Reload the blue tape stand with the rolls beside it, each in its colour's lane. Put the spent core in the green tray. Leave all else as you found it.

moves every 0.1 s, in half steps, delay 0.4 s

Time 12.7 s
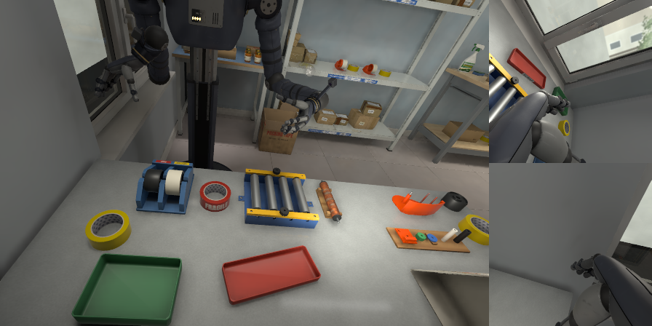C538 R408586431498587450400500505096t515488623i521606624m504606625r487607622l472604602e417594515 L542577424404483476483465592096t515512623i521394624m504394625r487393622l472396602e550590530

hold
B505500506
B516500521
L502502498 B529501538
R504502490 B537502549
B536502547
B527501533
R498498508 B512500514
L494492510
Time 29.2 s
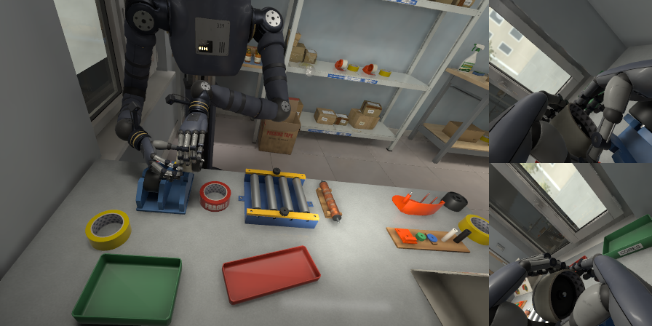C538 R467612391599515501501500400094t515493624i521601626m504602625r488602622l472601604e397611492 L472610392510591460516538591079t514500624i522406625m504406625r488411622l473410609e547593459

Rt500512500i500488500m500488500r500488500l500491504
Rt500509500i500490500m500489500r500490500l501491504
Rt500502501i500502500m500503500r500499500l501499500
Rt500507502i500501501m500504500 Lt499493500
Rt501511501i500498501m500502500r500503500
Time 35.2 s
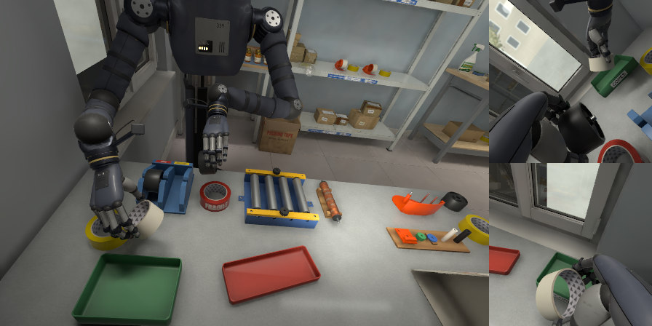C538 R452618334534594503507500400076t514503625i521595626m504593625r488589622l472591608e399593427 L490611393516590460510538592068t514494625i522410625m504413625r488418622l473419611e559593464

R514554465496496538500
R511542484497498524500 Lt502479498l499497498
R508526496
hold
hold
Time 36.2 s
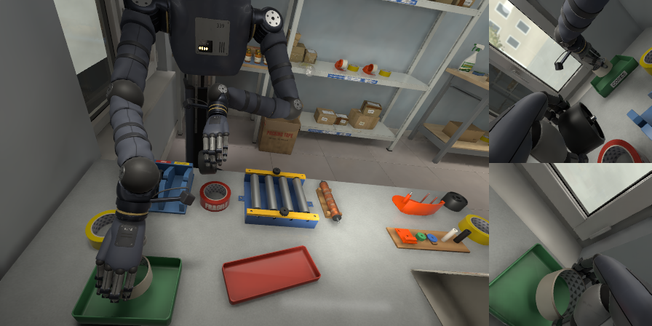C538 R453632313480598500509502400076t514503625i521595626m504593625r488589622l472591608e425576409 L490611393516590460510538592068t515494624i522410625m504413625r488418622l473419611e559592464

hold
R500500502500500502500
hold
hold
R496514502498498502500 Lt500480499l499497498
R494530502
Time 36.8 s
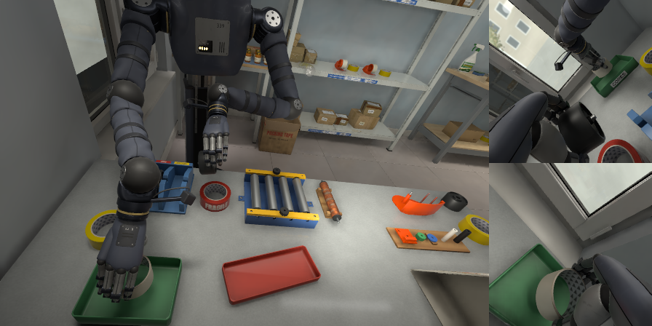C538 R454632313480598500509502400076t514503625i521595626m504593625r488589622l472591608e425576409 L490611393516590460510538592068t516494625i521410625m504413625r488418622l473419611e559592464

R494546502498500502500
R498552500
R500548500
R500536500
R500520502
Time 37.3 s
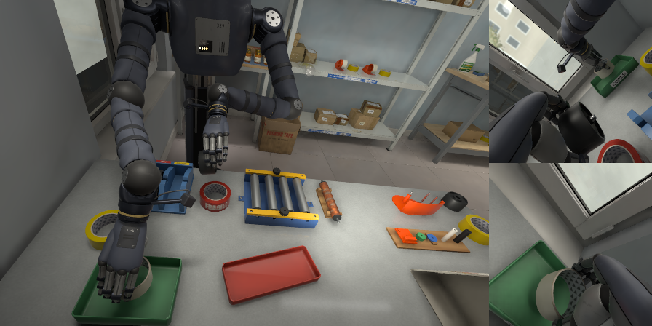C538 R453635314479598499510501400076t514503625i521595626m504593625r488589622l472591608e425577410 L490611393516590460510538592068t516494625i521410625m504413625r488418622l473419611e559592464

hold
hold
hold
hold
R500498498
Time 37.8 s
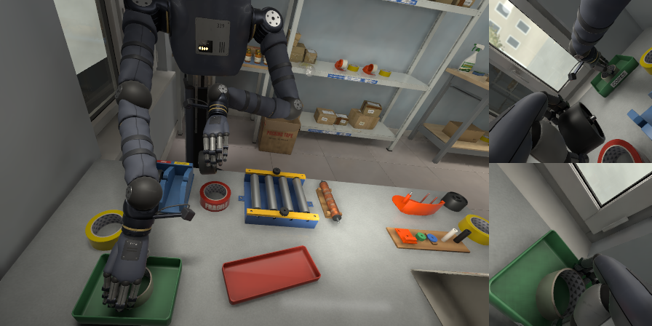C538 R453646314478598499509501400076t514503625i521595626m504593625r488589622l472591608e430576410 L490611393516590460510538592068t516494625i521410625m504413625r488418622l473419611e559592464

hold
hold
R500500500
hold
hold
Rt500506500i500497500m500499500
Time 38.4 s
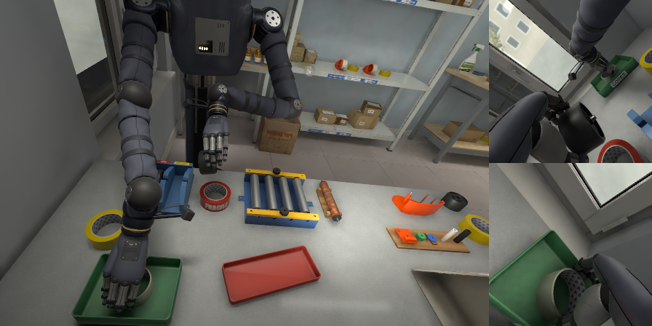C538 R452646313478598499509501400076t514503625i521595626m504593625r488589622l472591608e431575410 L490611393516590460510538592068t516494625i521410625m504413625r488418622l473419611e559592464

R500494500t500499500i500499500m500499500
R500482500t500498500i500501500m500501500r500502500l500501499
R498468502t500497500i500503500m500503500r500503500l500503499
R496440504502506502500t500497500i500502501m500505500r500505500l500505498 Lt499479499i500514500l499497498
R488420509506516504500t500496500i500503500r500505500l499506498
R463428524510532508500t500496500i500501500r500507500l500506497
R436450545513548513500i500500499m500501500l500504498
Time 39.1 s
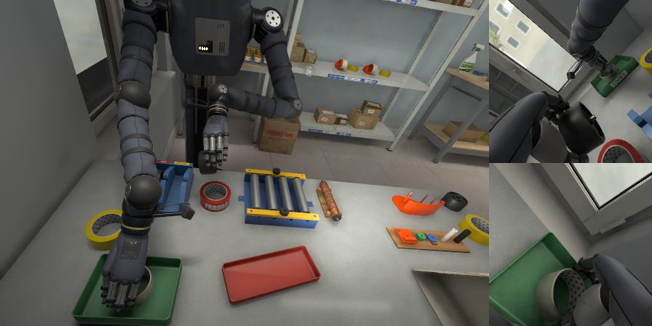C538 R453643313478598498509501400080t514500624i521596626m504594625r488590622l473591609e430576410 L490611393516590460510538592068t516494625i521410625m504413625r488418622l473419611e559592464

R417474558515554517500t501499500 Lt503480499l499496498
R407492566517554517500
R401504570517556517500r500501500e462510506
R403508566517554517500
R417526554515550515500
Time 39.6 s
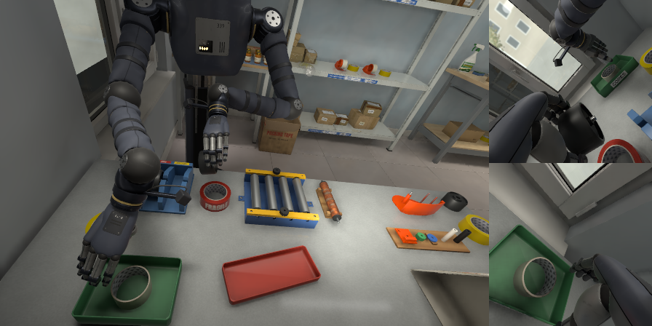C538 R440627323472595515477508403089t514495624i521599625m504599625r488599622l472599605e420578411 L490611393516590460510538592068t514494625i522410625m504412625r488418622l473419611e559592465

R438544541513544513500
R465546526512530511500t500499500
R483536513506516506500
R494518506502508502500
R498506502
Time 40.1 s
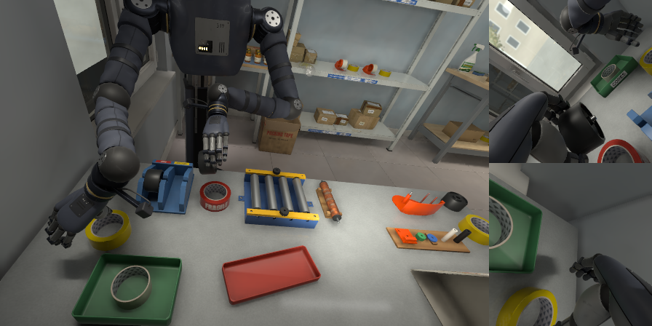C538 R419630339473588539437515424089t515495624i521599625m504599625r488600622l472599605e413581412 L490611393516590460510538592068t515494625i522410625m504413625r488418622l473419611e559593464

hold
hold
R500510502500500502500t500505500i500495500m500496500r500496500
R500524502t500512500i500487500m500488500r500489500l500494503
R500536502t500512500i500487500m500488500r500489500
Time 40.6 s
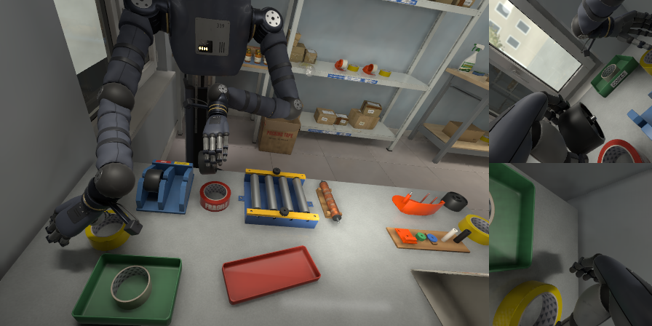C538 R415636342476586546428515432090t515494624i521599625m504599625r488600622l472599605e417580412 L490611393516590460510538592068t515494625i522410625m504413625r488418622l473419611e559593464

R500540500t500511500i500487500m500488500r500489500l500492503
R500536500t500511500i500487500m500488500r500488500l500489502
R500526500t500511500i500488500m500488500r500488500l500489501
R500512500t500510500i500490500m500488500r500488500l500487500
Rt500509500i500495500m500495500r500495500l500488500 Lt503479499l499497498
R500500500t500500499i499500500m500499500r500494500l500494500
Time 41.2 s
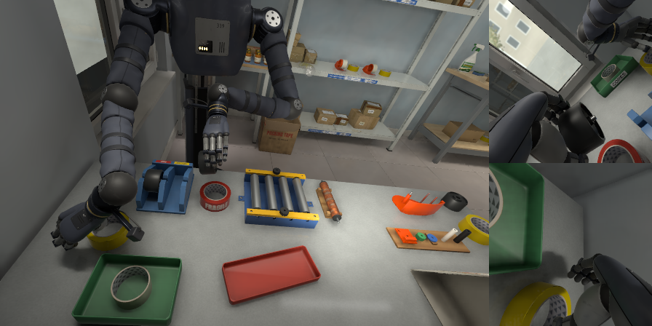C538 R415643342475585546428515433063t515507625i521584625m504586625r488588622l472593608e420580411 L490611393516590460510538592068t515494625i522410625m504413625r488418622l473419611e559593464

Rt500503499i500497499m500498499l500496500
Rt500502500i500499500m500497500
Rt500503500
Rt500501500m501500500
Rt500506499i500496499m500498499r500495500l500494500
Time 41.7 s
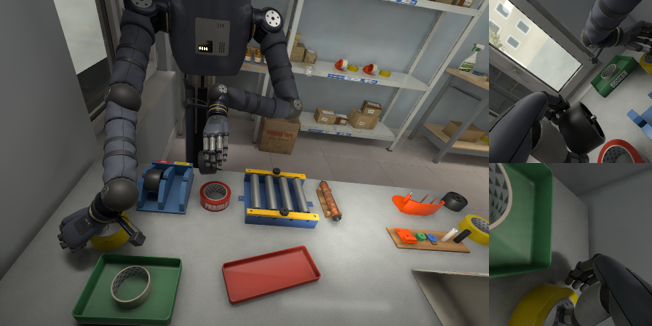C538 R415647342475585546428515432036t515521624i521571625m504572626r488573622l472574609e422579411 L490611393516590460510538592068t516494625i522410625m504413625r488418622l473419611e559593464

Rt500502500i500497500m500496500r500496500l500497500
Rt500503500i500497500m500496500r500494500l500495500
Rt500502501i500497501m500496501r500494500l500495500
Ri500496500m500495500r500494500l500495500
Rt500504500i500495500m500495500r500494500l500495500 Lt500479499l499497498
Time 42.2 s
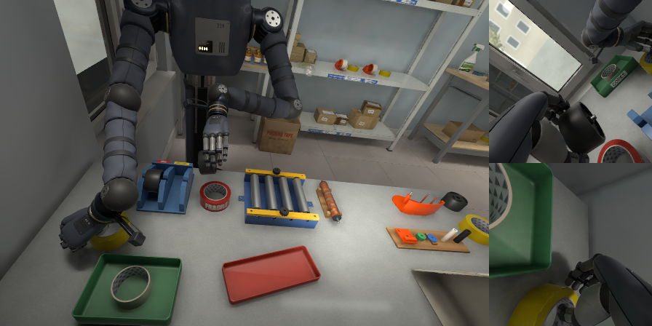C538 R415647342475585546428515432026t515526624i521567625m504568625r488566622l472568609e422579411 L490611393516590460510538592068t516494625i522410625m504413625r488418622l473419611e559593464

Rt500505500i500495500m500494500r500494500l500495500
Rt500505500i500495500m500495500r500494500l500495500
Rt500504500i500495500m500494500r500494500l500495500
Rt500502499i500498499m500499499r500498499
Rt501511497i500496498m500498498
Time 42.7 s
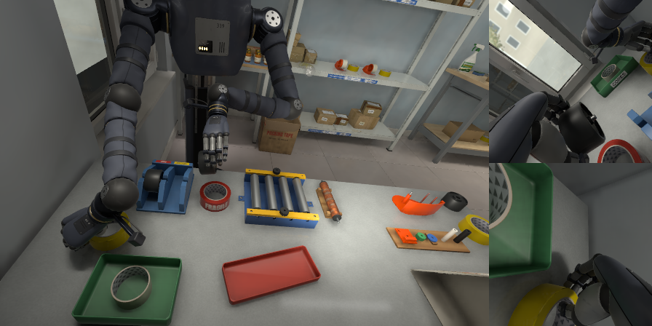C538 R415647342475585546428515432018t515529624i521562625m504561625r488558622l472562609e422579411 L490611393516590460510538592068t516494625i522410625m504413625r488418622l473419611e559593464

Rt501519494i500492497m500496498r500501500
Rt502521493i499490497m500495498
Rm501494497r500499500
R500490500t501519493i499488496m501492497r500497499l500498500
R500474500i500487495r500498500
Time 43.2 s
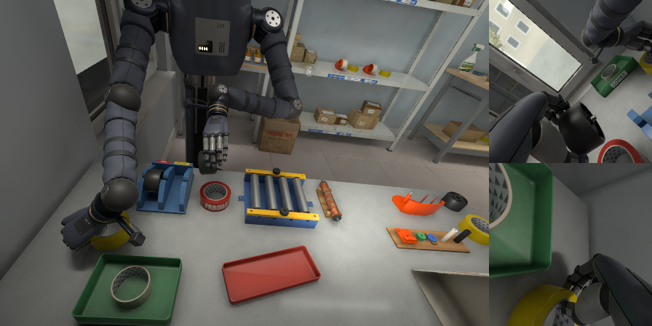C538 R415647342475585546428515432011t516533624i521559625m504558625r487554622l472556609e422579411 L490611393516590460510538592068t515494625i522410625m504413625r488418622l473419611e559593464

R500444500500498498500
R502410502498498494500
R504384506495496486500
R506372510491492476500
R513376519486490463500
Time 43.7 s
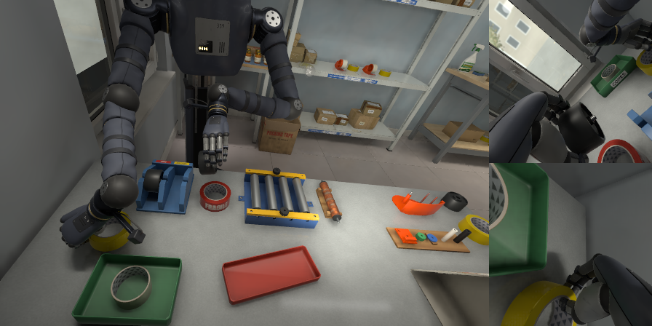C538 R416643342475585545428515432009t517534624i521559626m504557625r487552622l472554609e420580412 L490611392516590460510538592068t515494625i522410625m504413625r488418622l473419611e559593464

R525390529482486453500e441514523
R536422542478482447500
R544462550477482443500
R550492554477482441500t498520493m500494498
R554502554477480439500
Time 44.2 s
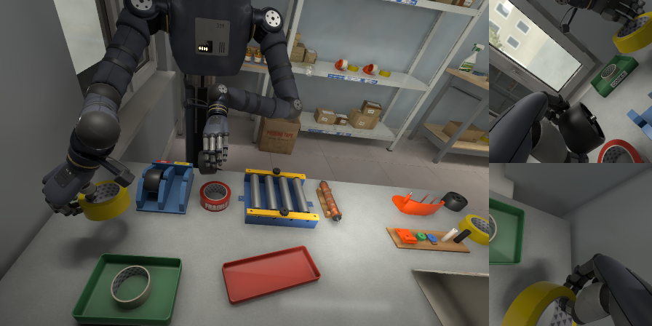C538 R419613344492594534437522425010t517533624i521559625m504557625r487552622l472554609e405583415 L490611392516590460510538592068t515494625i522410625m504413625r488418622l473419611e559593464

R554506556477480439500 Lt502479499i498514500l499497498
R554506556477482439500t500520493i499488496m500493497r500498499
R556506557475482441500
R556506555475482441500
R558508553475480441500
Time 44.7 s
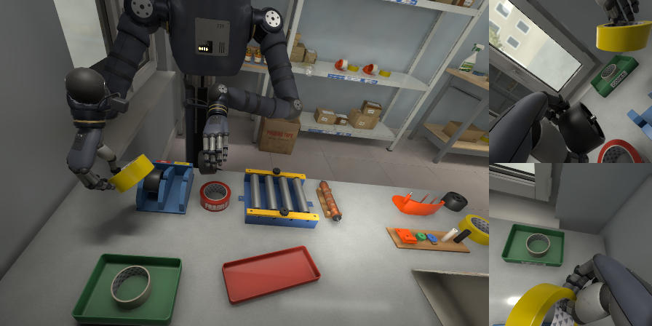C538 R435606359542590513470527409010t515533624i521559625m504558626r487553622l472554609e396600438 L490611392516590460510538592068t515494625i521410625m504413625r488418622l473419611e559593464

R558508553475480441500e517526601
R558514551477482443500e506514590
R556526545480486449500e499506572
R547536530486490463500e490502546
R533538514e483498519 L498500500
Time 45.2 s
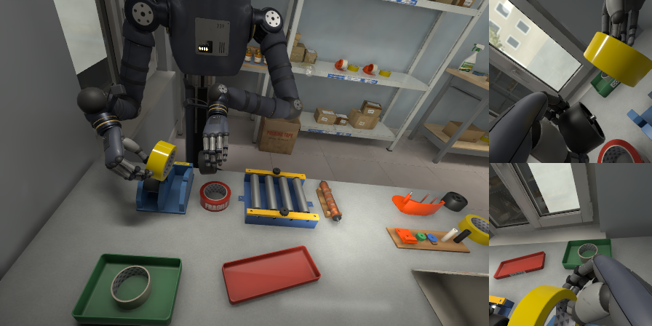C538 R453607373582557506499511401010t514533624i521558625m503558626r487553622l472554609e402612466 L490611393516590460510538592068t516494625i521410625m504413625r488418622l473419611e559593464

R518530505t503521492i499490496r501497498e484496505 L498500500500500498500
R506514502502500498500e490496502
hold
hold
hold
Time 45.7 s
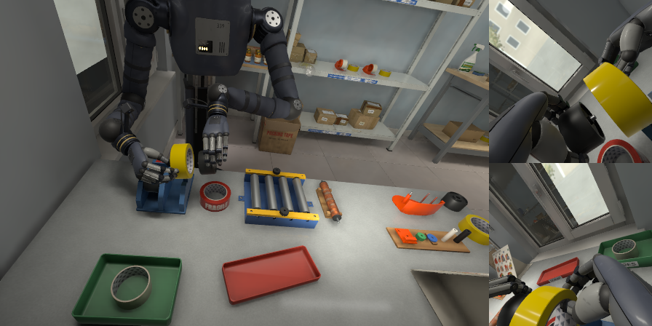C538 R464614379594534507508499400010t514533624i521558625m503558626r487553622l472554609e400613477 L490611393516590460511538592068t516494625i521410625m504413625r488418622l473419611e559593464

L490500500500502504500t500480499i500514500l499496498
L478500499500504506500
R500498500 L472500499500504506500
L472502501500504504500
L474502501
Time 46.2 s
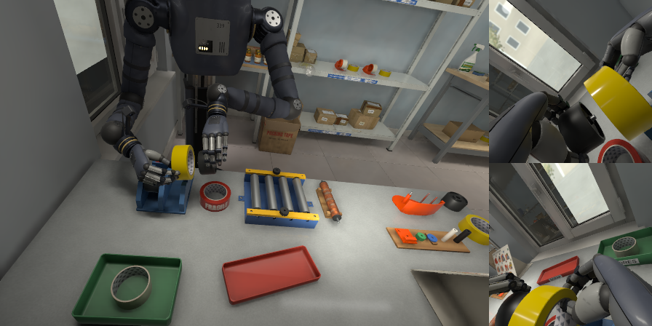C538 R464615380594533508508499400010t515533624i521558625m503558626r487553622l472554609e399612477 L490611393516590460511538592068t516494625i521410625m504413625r488418622l473419611e559592464

L478502501
L482502501
L482502499
L482502499
L484502501e486498489
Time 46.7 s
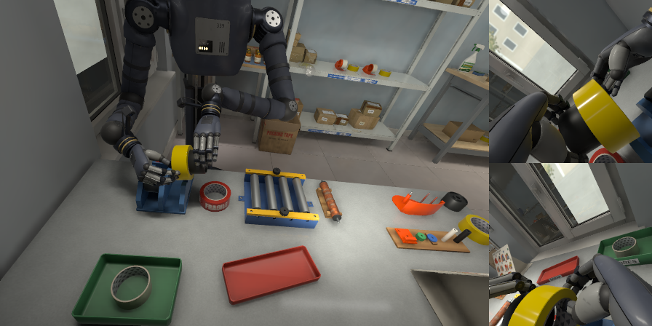C538 R464615380594533508508499400010t515533624i521558625m503558626r487553622l472554609e399612477 L482612393512591460512539591068t515494625i521410625m504413625r488418622l473419611e553594463

L486502501
Rt503520493m501492496 L492502500
L496500502
L498500502
hold
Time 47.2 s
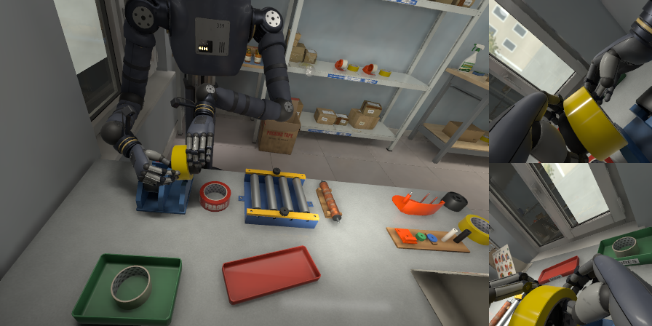C538 R464615380594533508508499400010t515533624i521558625m503558626r487553622l472554609e399612477 L477613393512591460512539591068t515494625i521410625m504413625r488418622l473419611e550594462

hold
L498500500t501490500i499507500m500503500l499495499
L496498502t500499500i501500500m500501500l500500501
L498486506500500496500t500501500i500498500m500498500r500498500l500499500
L497472512502502490500t500502500i500497500m500497500r500497500l500499500
Rt504520493 L497456518503514484500t500503500i500496500m500496500r500495500l500497499
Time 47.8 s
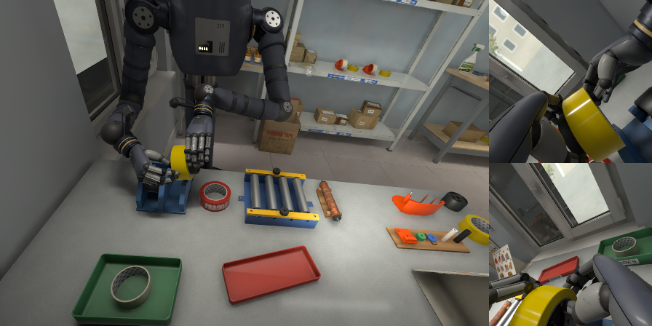C538 R464615379594533508508499400010t514533624i521558625m504558626r487553622l472554609e399612477 L477613392512591460512539591068t515494625i521410625m504413625r488418622l473418611e549594461

L495450520505528480500t500508500i500492500m500491500r500488500l500492497
L495464516507542480500t500509500i500493500m500491500r500486500l500488496
L494484510509552484500i500494500r500489500l500489496e551456482
Rt504521493r500499500 L492492506511558486500i500499500l500492497
R500500500 L490494504511558486500i500502500l499494497
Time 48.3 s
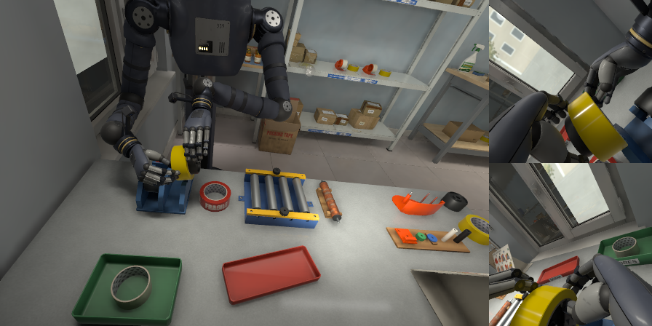C538 R464615380594533508508499400010t515533624i521558625m504558626r487552621l472554609e399613477 L476606395516590460522536591076t515498625i521405625m504408625r488413622l473416611e550591457

R500504500500500502500 L490494504511558486500
R498508500500500504500 L490496502511558486500
R498512500500498506500 L494502500511558486500
R498514500500498506500 L494508498509558486500
R498514498500500506500 L494510496509558484500
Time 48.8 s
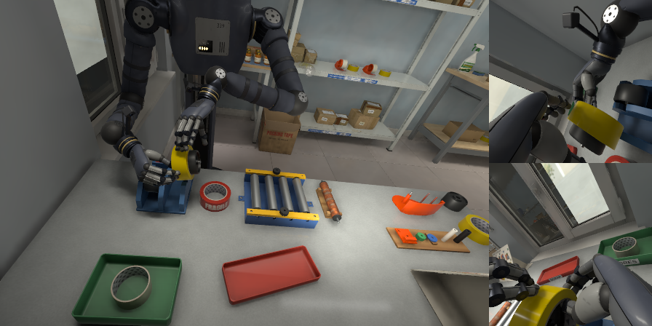C538 R464615379594533508508499400010t515533624i521558625m504558626r487552621l472554609e399612477 L474602398511591460564524573091t515506625i521400626m504401625r488400622l473403606e560581454

R498510498500500504500 L494514494507558484500
R500504500 L496516492507552486500
L496520492505544488500
R500500502502500502500 L500526490502528492500
L503530488502512496500
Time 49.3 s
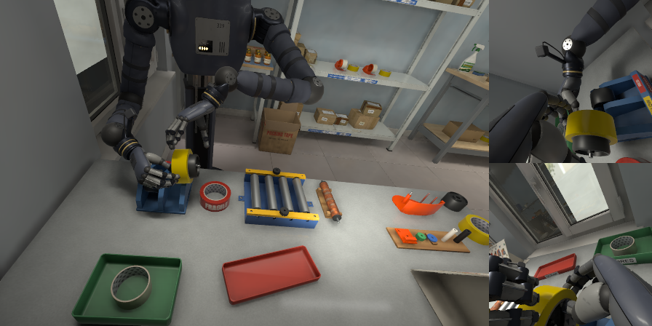C538 R464619379592539508509499400010t515533624i521558625m504558626r487552621l472554609e398612477 L471603398504593464597505525091t515506625i521400625m504400625r488400622l473404606e567563446

R500500500500500500500 L502520494
hold
hold
hold
Re512504503
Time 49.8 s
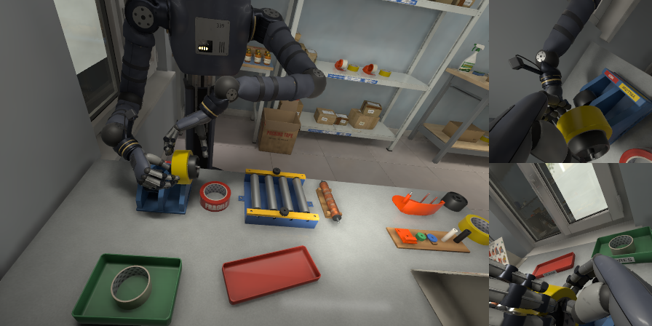C538 R464619379591540508509499400010t516533624i521559625m504558626r487551621l472554609e398612476 L471609395502594466600497497091t515506625i521400625m504400625r488400622l473404606e565560443

Ri499488496m501491496r500500501e532508505
Re546510508
Re536508506
Rm500491495r500501500
hold
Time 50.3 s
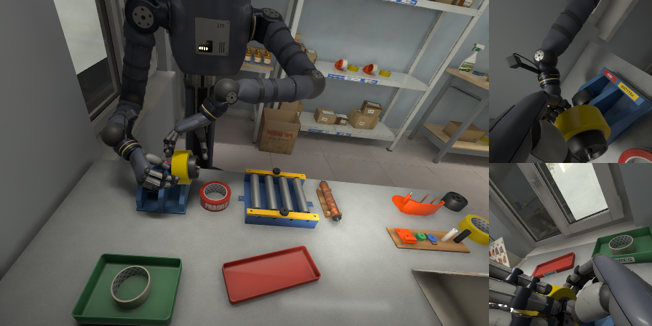C538 R464619379592539508509499400010t516533624i521559625m504558626r487551621l472554609e399612477 L471610395501594466600497497091t515506625i521400625m504400625r488400622l473404606e565560443

hold
R502498502500498504500t502516495i500491497m500493497 L498500500500500502500t500498500i500504500m500503500r500502500l500504502
R504498502500498508500t501506498i500496499m500497499e480496493 Lt500489500i500512500m500511500r500511500l500512503
R504498500500498508500t500499500i500501500m500501500l500501500e472494491 L498500500500500504500i500512500m500512500l500512502
R500498502500498508500t500498500i500502500m501502500r500501500l500502500e472494491 Lt500490500i500511500m500512500r500511500l500511500
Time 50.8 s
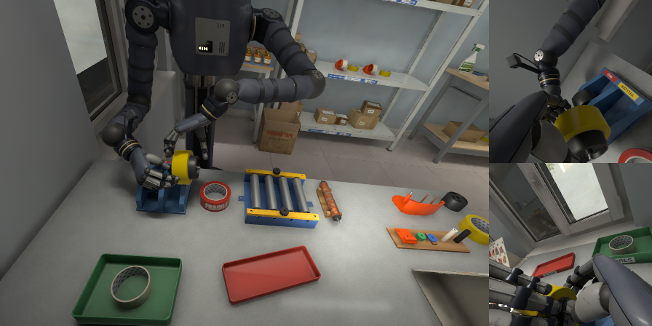C538 R464619379592539508509499400010t516533624i520559626m504557625r487552621l472554609e406614478 L471610395502594466600497497091t515506625i521400625m504400625r488400622l473404606e565560443

R488500501t500498500i500503500m501504500r500503500l500504500e478494495 L498500500500500504500t500491500i500512500m500512500r500511500l499507499
R474500501t500497500i500504500m500504500r500505500l500505500 L496500500500500506500t500490500i500512500m500512500r500511500l499509499
R450494500t500490500i500510500m500511500r500517500l500513500 L496502500500500506500t500504500i500512500m500512500r500512500l500505500
R432484499t500492500m500510500r500514500 L496502500500500504500t500504500r500509500l500502500
R428470499t499495500r500512500l500510500 L496502500500500504500t500495499i500502499m500500499r500507500l500501500
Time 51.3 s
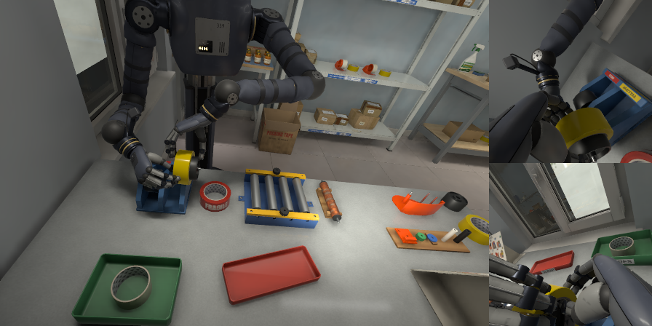C538 R464619379589545509511499401014t516531625i521561626m504559626r487553622l472555609e401613476 L470610395499594466600500497064t515494625i521416625m504415625r488413622l473420609e565561444

R436462499l500507500 L496500500500500506500t501483498i500503499m500499499
R454466500 L498500500t501476497i500507498m500503499r500503500l500503500
R472476499 L498500500500500504500t501479496i500510498m500506499r500504499l500504500
R486488499 L498500500500500504500t501481497i500513498m500507499r500506498l500505500
Li500514498
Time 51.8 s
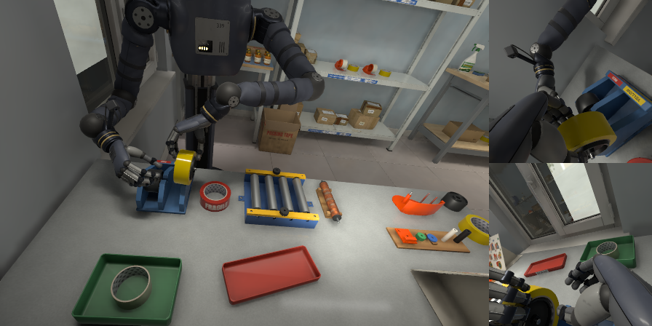C538 R448615379589545509511499401034t515522625i521571626m504571626r487571622l472570609e392610477 L469610395494594466600505497046t515488625i521429625m504427625r488428622l472426609e565563445

Li499514497
Lt500480496
hold
hold
L500490500
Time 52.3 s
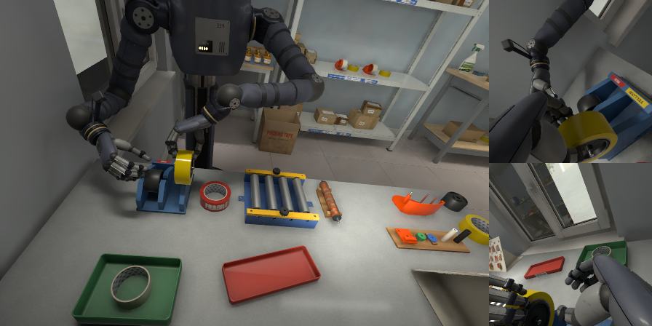C538 R443610379589545509511499401034t515522625i521571626m504571626r487572622l472574609e387608476 L468610395492594466600508497039t516483624i521430626m504429625r487430622l472432609e566564445

L496482502
L480482501
L464490500498502500500
L460496500t499480496m501505499r501503499
L466498500498502498500
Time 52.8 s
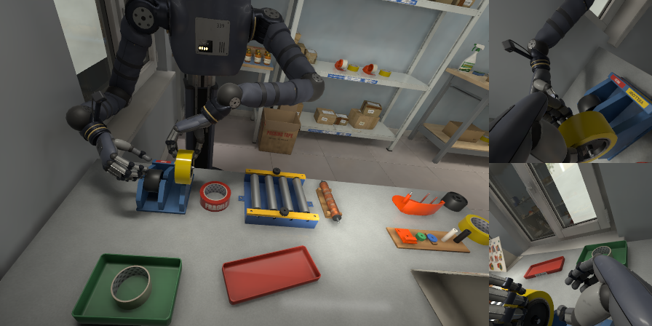C538 R443610379589545510511499401034t515522625i521571626m504571626r487572622l472574609e387608476 L468609395492594466600508497039t516483624i520430625m503429625r487430622l472432609e566564445

L480498501
Le496492494
hold
hold
hold
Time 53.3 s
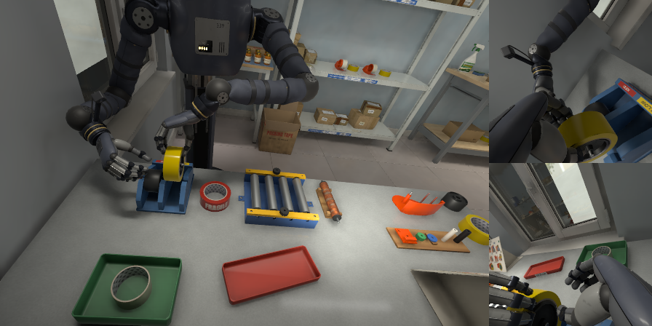C538 R443610379589545509511499401034t515522625i521571626m504571626r487572622l472574609e387608476 L460608395492593465600507496039t516483624i520430625m504429625r488430621l472432609e560563442

L500510500
L502520500502500498500t498480496i500512497
L502526502
L502530502
L502540500
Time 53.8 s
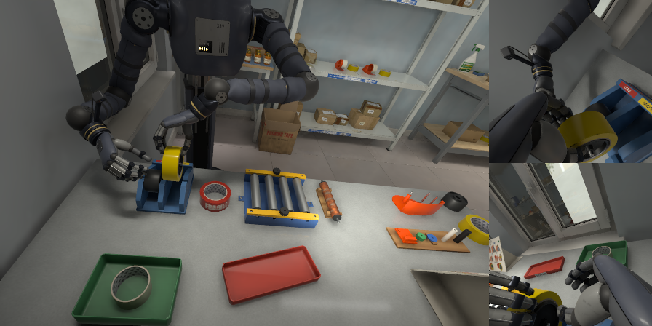C538 R443610379589545509511499401034t515522625i521571626m504571626r487572622l472574609e387608476 L459608395492593465600507496039t516483624i520430625m504429625r488430621l472432609e559563441

L502550500
L502552502
L502548502
L502536500
L500526500
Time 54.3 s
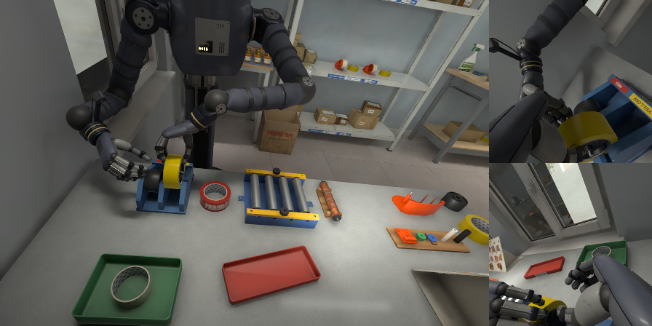C538 R443610379589545509511499401034t515522625i521571626m504571626r487572622l472574609e387608476 L460617395493594466600506496039t515483624i521430625m504429625r488429622l472432609e558566443

L500514502
hold
Lr500503500
hold
Rt500498500i500503500m500503500r500503500l501503500 Lt499485498i500509498m500504499r500502500
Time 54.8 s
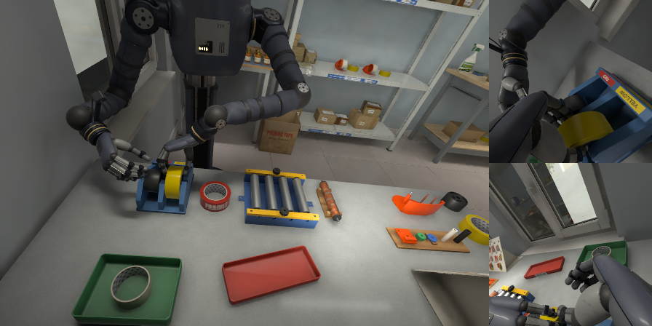C538 R443610379589545509511499401034t515522625i521571626m504571626r487572622l472574609e387608476 L460628395493594466600506496039t515483624i521430625m504429625r488429621l472432609e556572445

Rt500489500i500511500m500511500r500511500l501510500 L502502498t500495499i500503499m500501499r500501500
Rt500481500i500519500m500519500r500519500l501516500 L504502498t500501500i500499500m500499500r500499500l500499500
Rt500476500i500524500m500522500r501521500l500519497 L506500500t500502500i500498500m500498500r500498499l500497500
R502500500t500480499i500520499m500520499r501520500l500515495 L510496500t500503500i500497500m500497500r500496499l500496500
R506500500500500502500t500488499r500512499l499511495 L508482498t500504500i500497500m500496500r500496500l500495500
R514498501498500504500 L506464498t500503500i500492500m500492500r500493500l501490500
R524498499494498506500l500502499 L508444500500492500500t500501500i500493500m500492500l501491500
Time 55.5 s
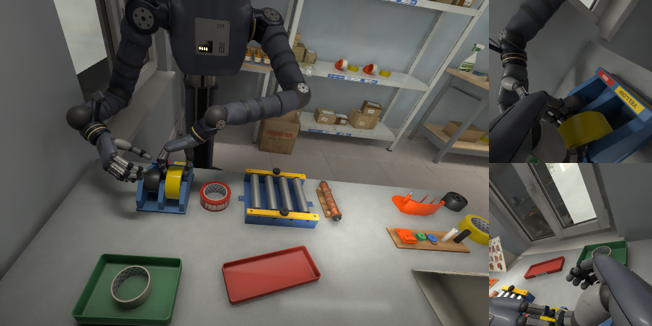C538 R443610379589545509511499401056t515512625i521583626m504583626r487583622l473584610e387608476 L460628395493594466600506496041t515484624i521429625m504428625r488429622l472432609e557572445

R532498499490498510500 L512430501502480498500t500499500m500496500r500496500l500493500
R544496500487498511500 L524434501504462496500i500499500m500501500l500496500
R554496500485496515500 L538444498506444494500i500501500m500502500
R562496499483496517500 L560458495506436492500i500502500m500501500
R568496499481496519500e537510484 L578470494506436492500e529490513
